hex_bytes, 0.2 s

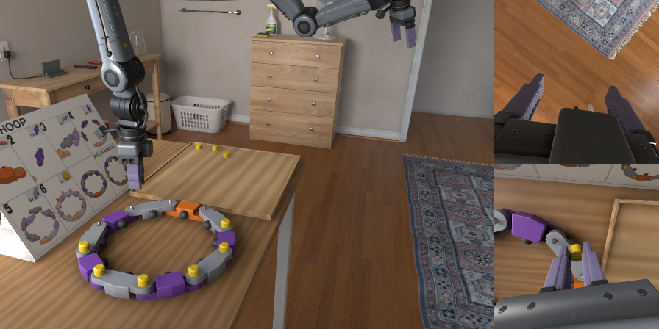R -278 477 964, 0 100 0, 5 0 100, 20. L 590 175 1590, 31 94 16, 18 11 -98, 94. Base. Camera 561, 1 40 92, 100 -2 0

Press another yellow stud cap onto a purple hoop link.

8456A1848800800800FFF800800800800800800000800800800
